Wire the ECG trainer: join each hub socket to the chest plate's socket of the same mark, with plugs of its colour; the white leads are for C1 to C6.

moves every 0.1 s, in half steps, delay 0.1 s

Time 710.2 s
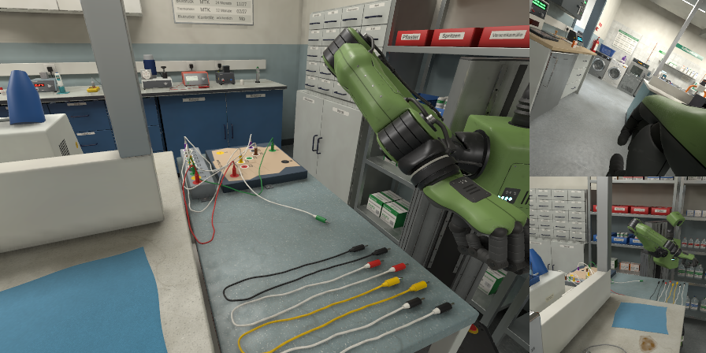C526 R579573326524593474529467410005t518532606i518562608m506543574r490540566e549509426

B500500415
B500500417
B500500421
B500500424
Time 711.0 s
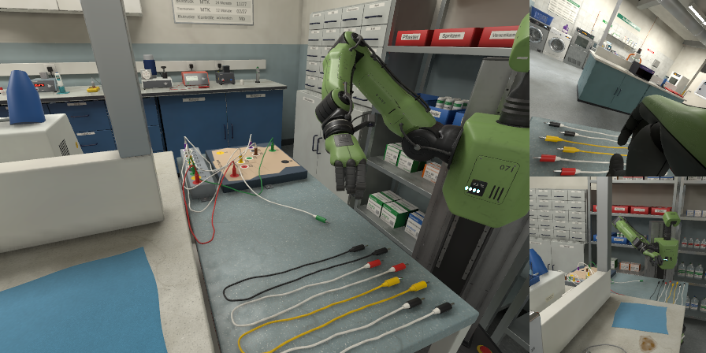C526 R545573371510593466485467407005t518532606i518562608m506543574r490540566e563509474

B500500451
B500500458
B500500465
B500500472
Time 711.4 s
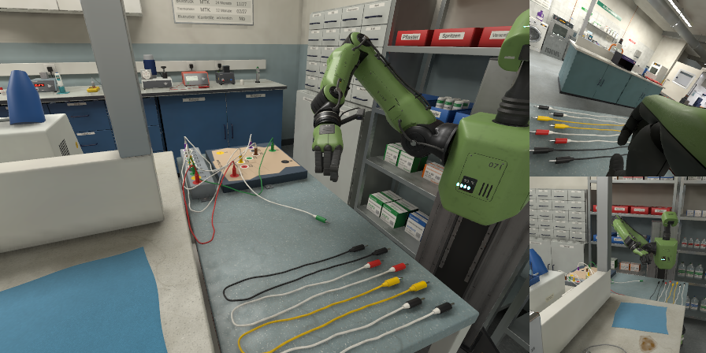C526 R540573388504593465472467410005t518532606i518562608m506543574r490540566e572509488

R502500499 B500500480
B500500488
hold
hold
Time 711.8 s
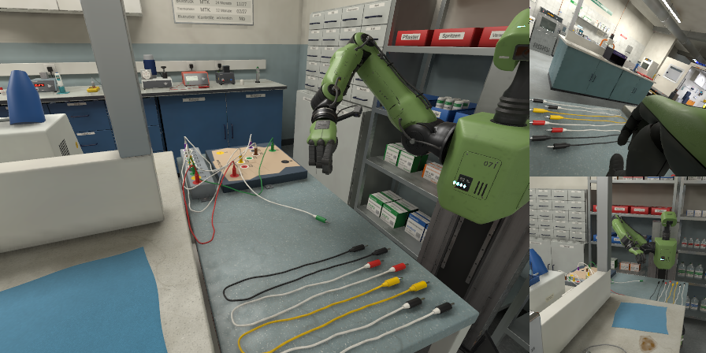C526 R538573396502593464466467412005t518532606i518562608m506543574r490540566e577509493

R498502501501500497500 B500500500
R490516503502504487500
R482534508505506475500
R476544510507508470500
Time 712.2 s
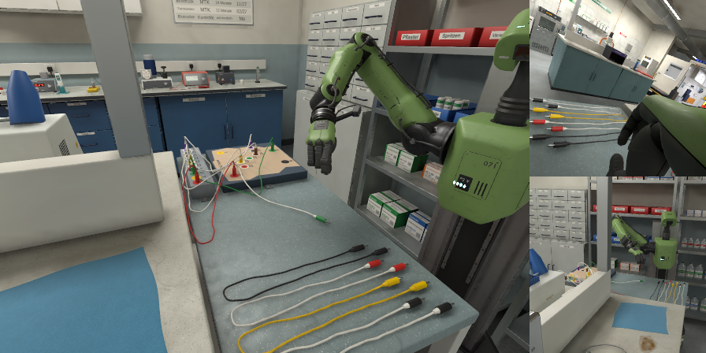C526 R537574396505594465464469412005t518532606i518562608m506543574r490540566e576509492

R477546512509512470500
R480546509510514472500
R484548507508516472500
R485550507508518474500
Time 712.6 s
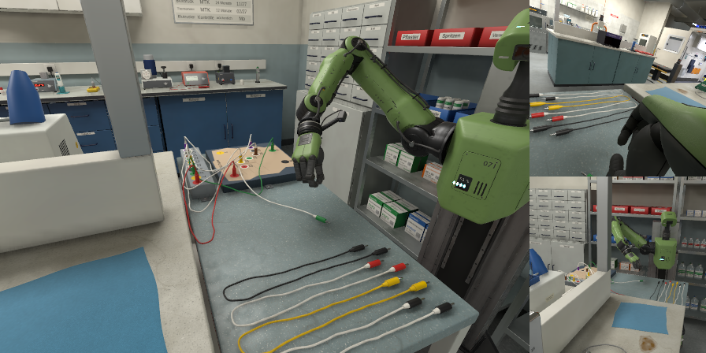C526 R533584399523592469452483414005t518532606i518562608m506543574r490540566e569511489

R487550506509518476500
R493548504509514482500
R496544501507512489500
R498528501
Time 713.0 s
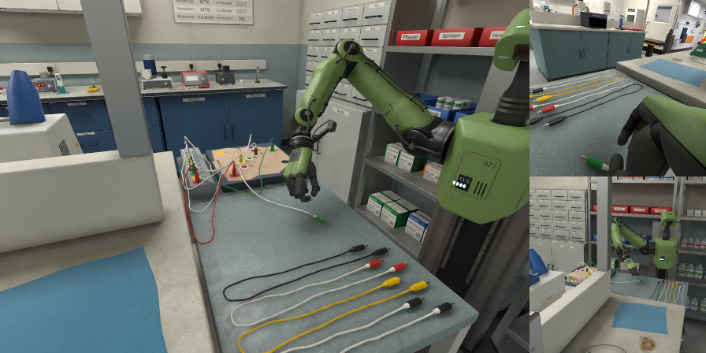C526 R531594400535589471440497420005t518532606i518562608m506543574r490540566e564514484

hold
hold
hold
hold
hold
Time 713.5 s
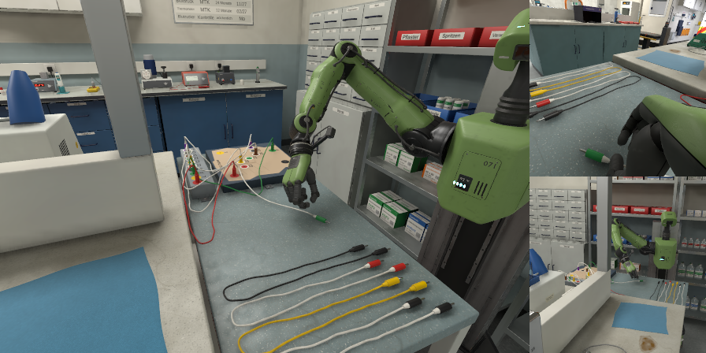C526 R531598401536589471438500422005t518532606i518562608m506543574r490540566e562515483

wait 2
R508512491507502508500
R514526485513502515500
R517532486514502518500
R511532490512502517500
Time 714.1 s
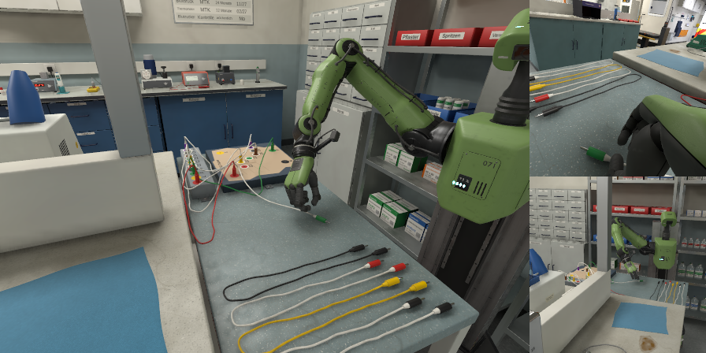C526 R532600399531592475437500422005t518532606i518562608m506543574r490540566e562512479

R505526496510504511500
R502520499506506506500
R502512499
R502504499
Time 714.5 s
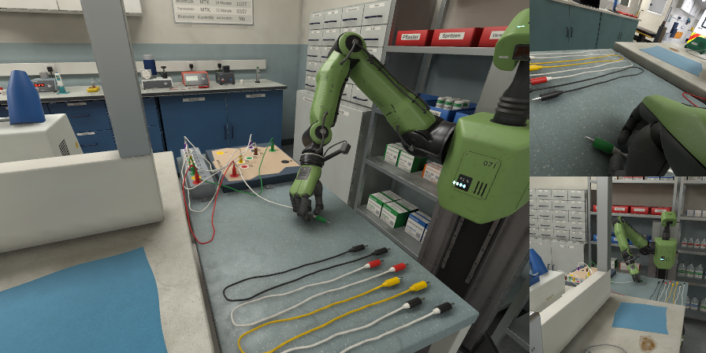C526 R533606398522596481435500424005t518532606i518562608m506543574r490540566e561509472

hold
hold
Rt500503500i500496500
hold
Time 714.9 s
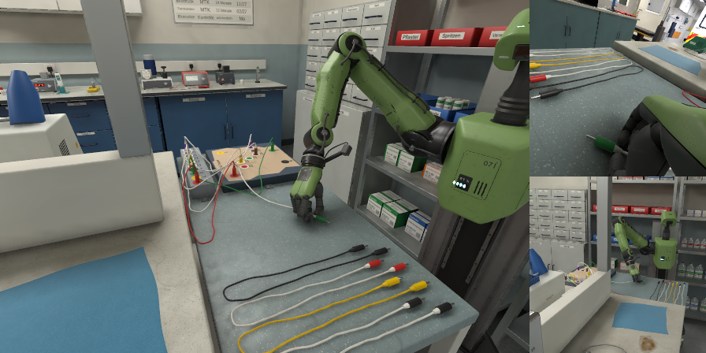C526 R534607398522596481434500425005t517533606i518562608m506543574r490540566e561509472

Rt500503500i501495500
Rt500502500i501495500
Rt500502500i501495500
Ri500495500
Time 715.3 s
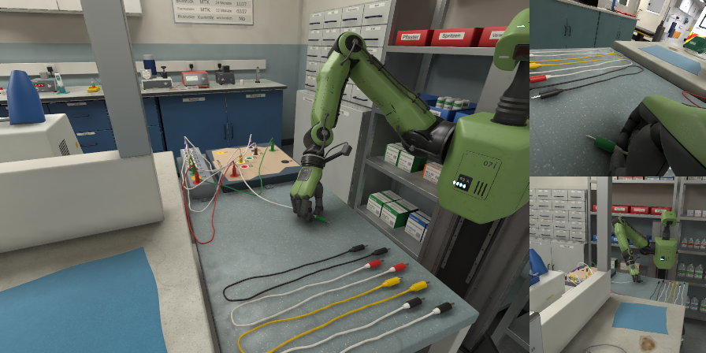C526 R534607398522596481434500424000t518536606i519557608m506543574r490540566e561509472

Rt500500499i500498499
Rt501505497i501494496m500500498r500501498
Rt501511494i502490493m500500497r500500497
Rt501510495i502491495m500500497r500500497
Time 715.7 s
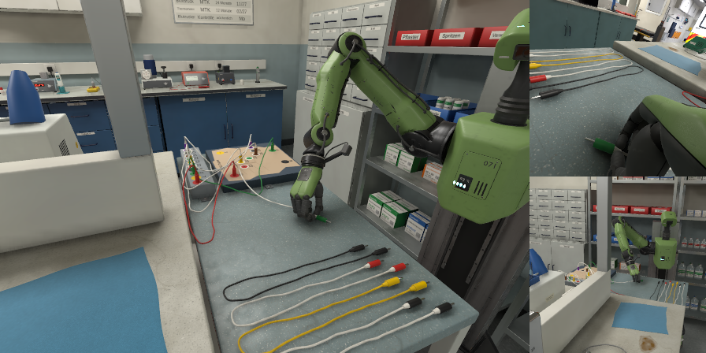C526 R534607398522596481434500424000t518536606i519554607m506543574r490540565e561509472

Rt500505498i500495498m500500497r500500497
Rt501505498m500500497r500500497
R498496501500498500500m500500497r500500497
R496480501497494497500t502506497i501494497m500500497r500501497
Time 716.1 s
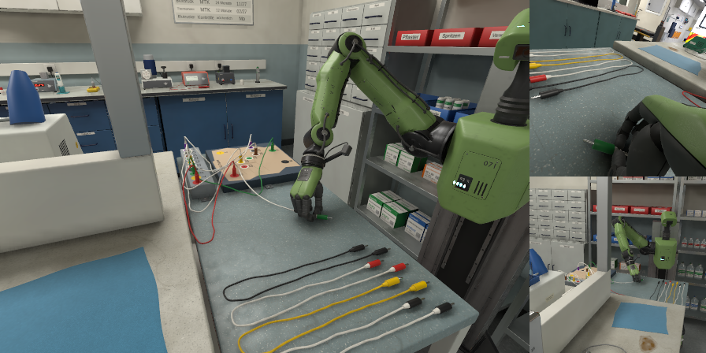C526 R534607398522596481434500425000t517537606i520553607m506543569r490540561e561509472

R490460503494488494500
R480442509493480498500i501494497m500500497r500501498
R468432517494472506500
R455428523494468515500m500501497r500501498
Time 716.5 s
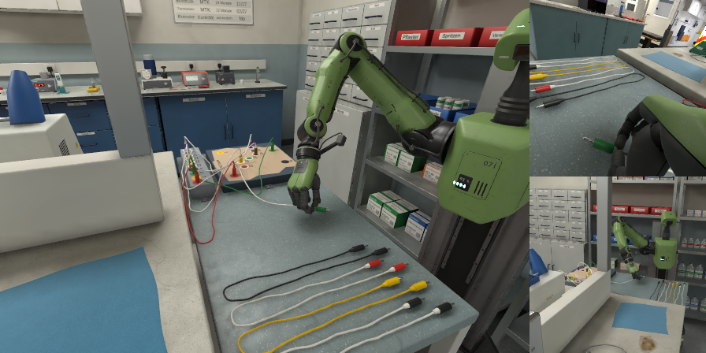C526 R532599399525595480441499419000t517537606i520553607m506543566r490541558e563509477

R447428530495468518500
R440432534495472523500
R437434538494476527500
R435438540497478530500
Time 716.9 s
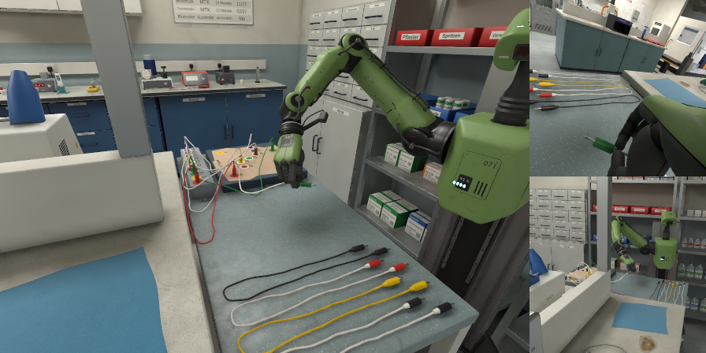C526 R520584405517597481461489408000t517537606i519553607m506544563r490542556e566510482

R436444542498478532500
R435448544500480532500
R436454548500482532500
R435460553500482534500
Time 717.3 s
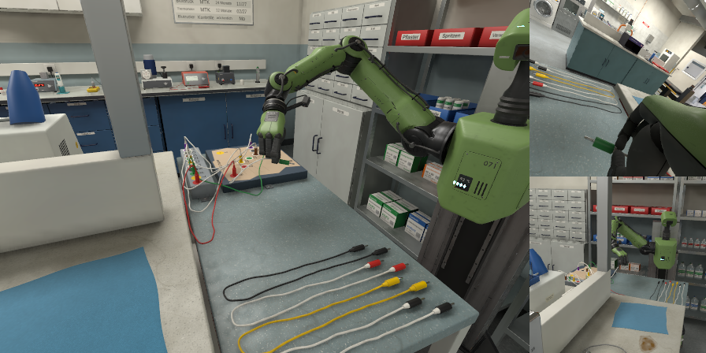C526 R506572414498598480480480404000t517537606i519553607m506544563r490542556e567511486

R437470558500482534500
R446482566500480532500
R454494572499476528500
R464500577498474526500
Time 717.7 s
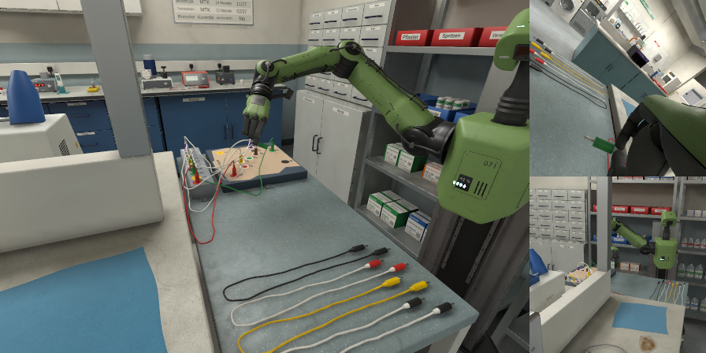C526 R493565427478595478499477403000t517537606i519553607m506544563r490542556e566515489

R471500579496474527500
R477500579495476529500t501507497i501494497m500501499r500501500
R480502580497476528500t501509496i501492496
R482506581497478528500t501510495i501491495
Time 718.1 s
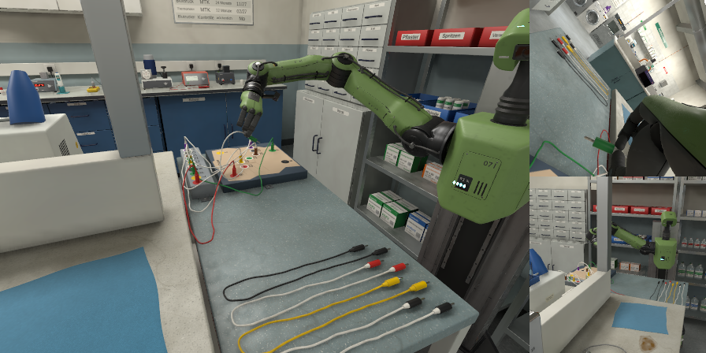C526 R486565443464588470521476405000t517537606i519553607m506545563r490543556e564524495

R484510581497480530500t502512494i502490494
R485512583498480532500t502513493i502488493
R486518580499482534500t503515492i500488492
R487528576499484534500i502487492
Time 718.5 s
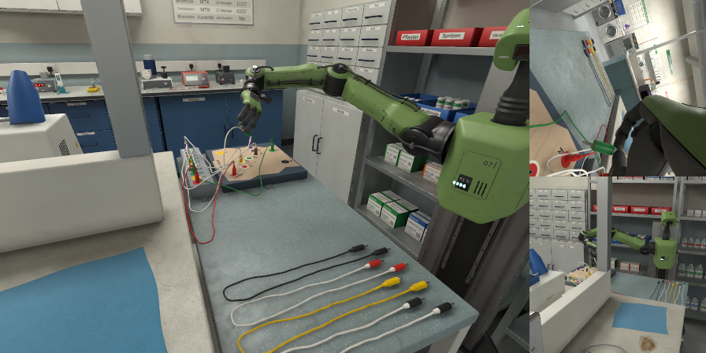C526 R482566460451578461541481411000t516538606i520552608m506545562r490543556e564532500

R491538568498486532500
R495548548498490526500t503511494i502490494
R496552527499492517500t503510495i502491495
R497534511501496508500t502507496i501493496
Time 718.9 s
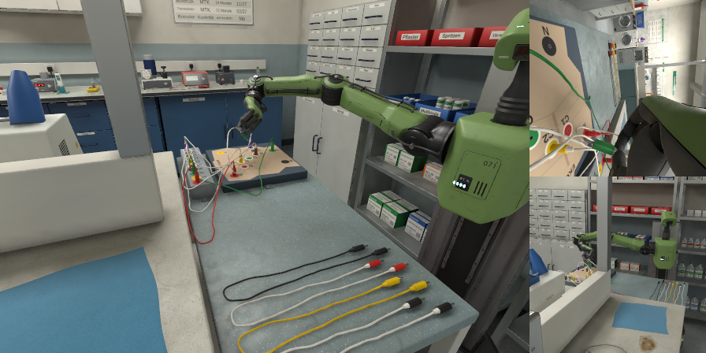C526 R480574474439564454553490416000t516538606i519552608m506545562r490543556e563541504

R499512503t502506497i501495497m500500501
Rt502506497m500499502r500499501
hold
R500502500499502498500
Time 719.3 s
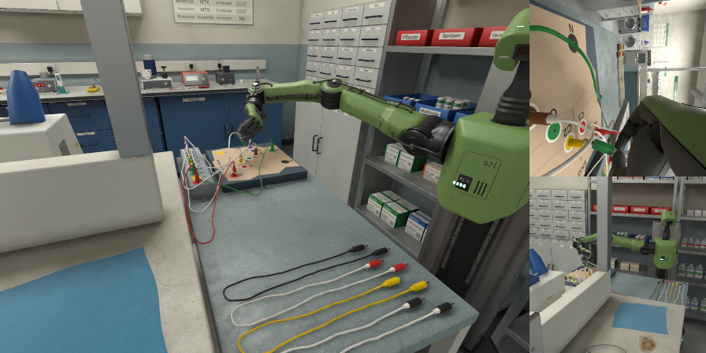C526 R479578475437562453555492417000t516537607i519552608m506545563r490543556e563544505

R503518501491506492500t502508496i501493496
R505536503484510489500
R503540503487510492500m500501499r500501499
R501534502
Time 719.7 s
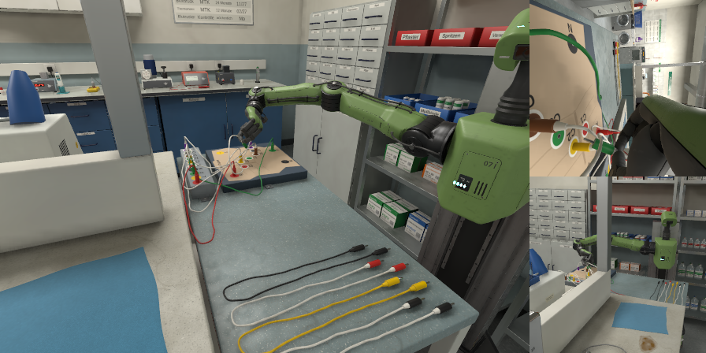C526 R480582476438562452551485415000t516537607i519552608m506544564r490542557e564547507

R499524498
R501518497
R500512500
R500510500
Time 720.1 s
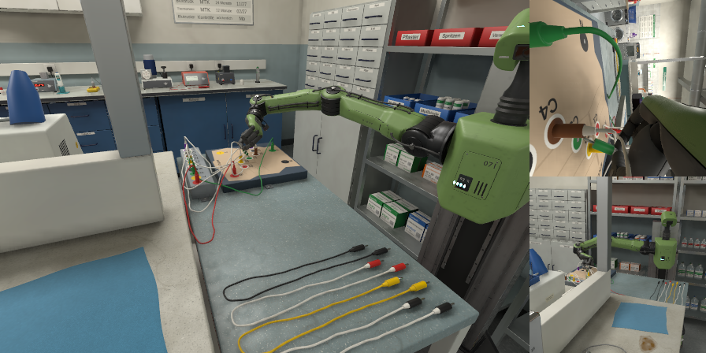C526 R480587476438562452549482414000t516537607i519552608m507545563r490543556e565551508

R500508500
R500506500
R500504500
hold
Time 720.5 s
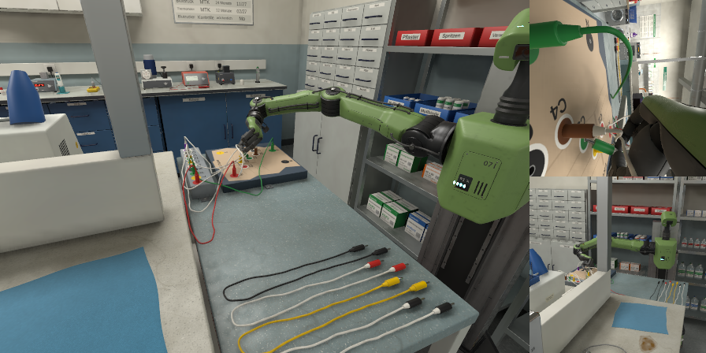C526 R480589476437562452548482414000t516537607i519552608m507545563r490543556e565552508

R503500501
R505498503t503510495i502492495
R508496506499496498500t503511494i502490494e500498500
R511494507500494500500t503510495i502492495e499506498
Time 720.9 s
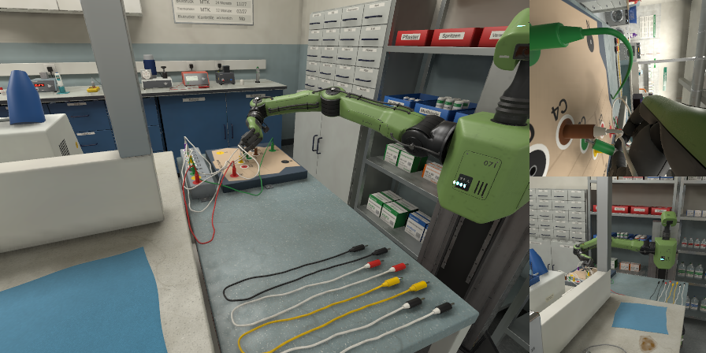C526 R480589476438562452549482415000t516537607i519552608m507545563r490543556e565551509

R513496508500492500500t502509495
R514496512500492500500t503511494i501491495
R519500513499490498500t503509495i502492496
R518502511499492498500t504511494i501491494
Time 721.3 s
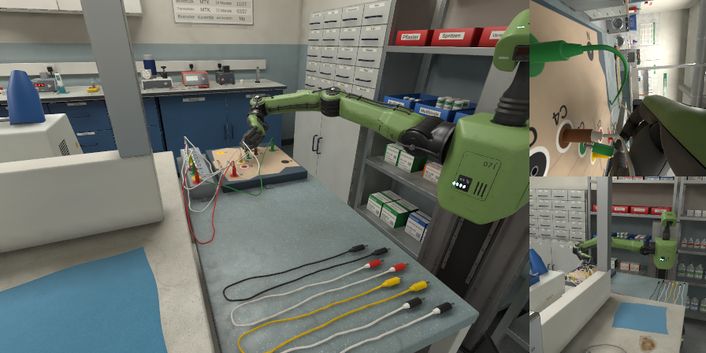C526 R483588478441562448553482417000t515537607i520552608m506545563r490543556e564551508

R509506510t503512493i498489492
R500506506500498500500t503513493i498488492
Rt505514492i503487491
Rt505515491i503486490
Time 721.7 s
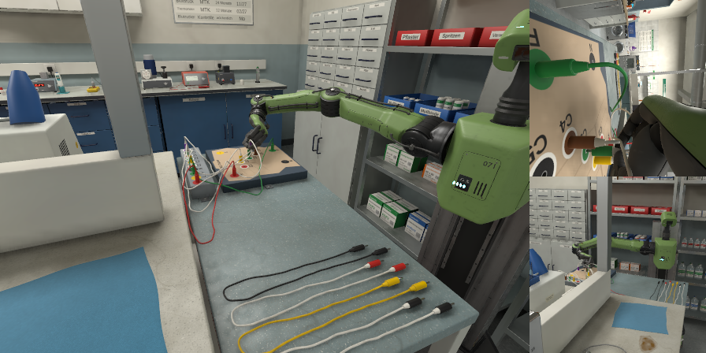C526 R485588479443562446556482419000t515538606i519553608m507545563r490543556e565552508

R500502500
Rt505515492
R500504500i503486491
R500510500
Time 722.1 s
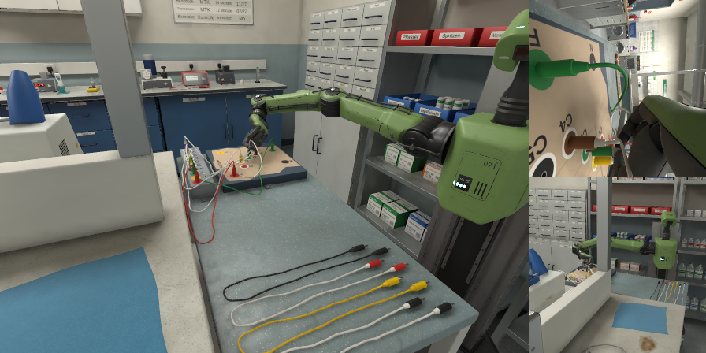C526 R485588479443562446556482419000t515538606i519552608m506545563r490543556e565552508

R499516503500502500500
R497516503
R498516501500502500500
R496520501
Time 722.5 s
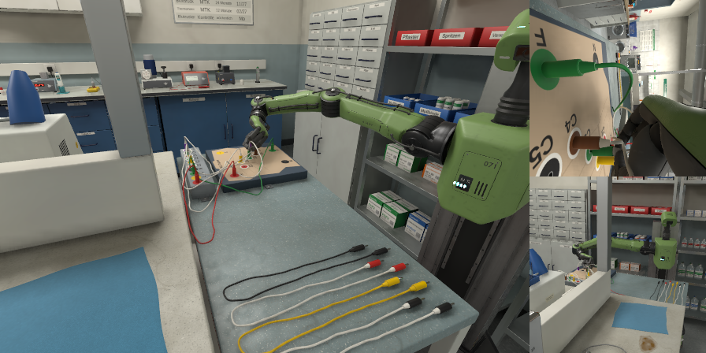C526 R485589479442562447556482419000t514538606i519553608m507545563r490543556e565552508

R497520503
hold
hold
R498506501t505514492i503486491
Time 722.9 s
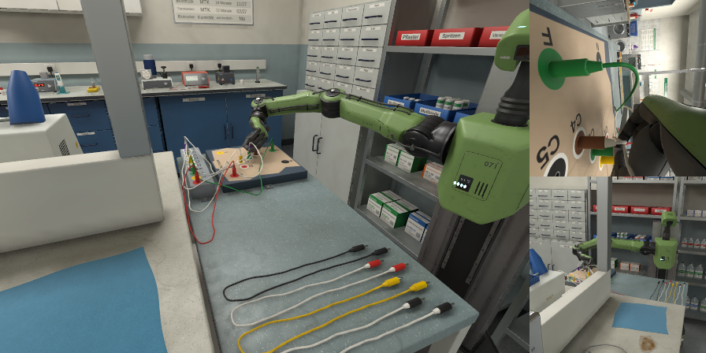C526 R485591479442562447556483419000t514538606i519553608m507545563r490543556e565553508

R499500498t505509495i502492494m500500502r500499502
R499498498500498500500t504500499i500502498m500499506r500497506
R503496501500498500500t503494501i499509500m500499506r500498506
R515484508497494497500t503494501i499509501r500499506
R527466512495490491500t502494501i499508501m500500502r500499505
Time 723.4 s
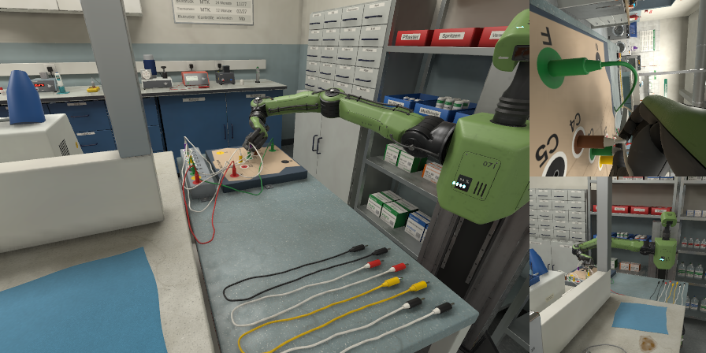C526 R485590479443562446556482419000t516536606i519556607m507544568r490541561e564553508

R529448493500490481500t501498500i499505500m500500502
R528440463503492472500i500501500m500500505r500500502
R523444434508494466500t500501500i500499500
R521456415510498465500i500498500m500500502
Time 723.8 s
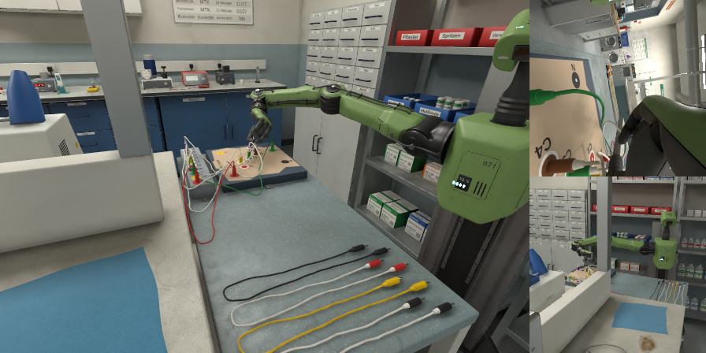C526 R491581478455568443558474423007t518532607i518564608m507544572r490540566e564548507

R515468405514504466500m500500501
R514476401515508468500
R513482399519512473500
R513488399520516477500
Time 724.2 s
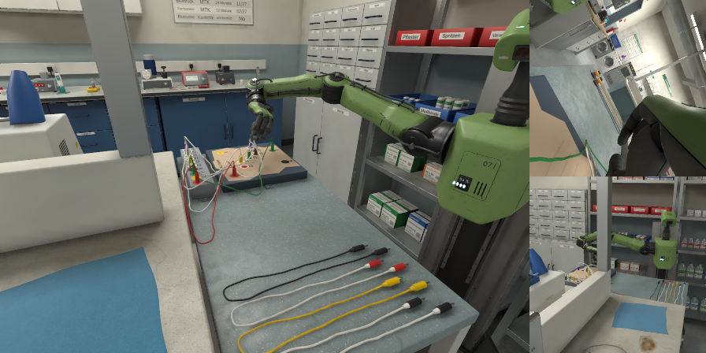C526 R495574459473583451550468419006t518532607i518562608m507544574r490540566e563537502

R511492404519520481500
R511494417518520484500
R507498449
R502500480504506499500
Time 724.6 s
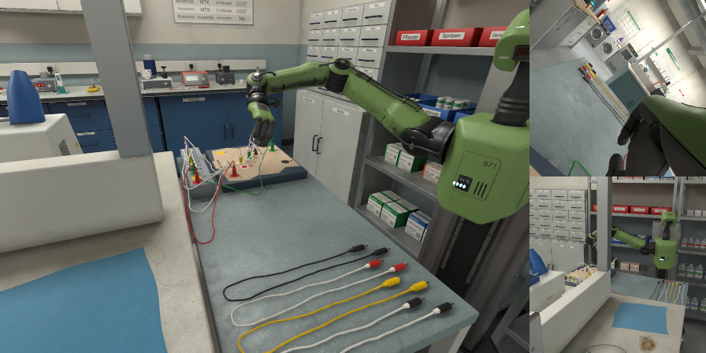C526 R498573440481592466534474410006t518532607i518562608m507544574r490540566e563526495

hold
R499500503498500501500
B500500501
B500500509
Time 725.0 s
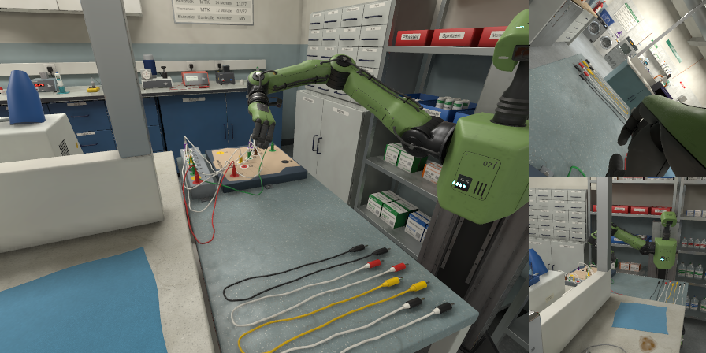C526 R498573437481593468532475409006t518532607i518562608m507544574r490540566e564524494

B500500524
R501500497 B500500542
R501500496 B500500556
R501500496 B500500566
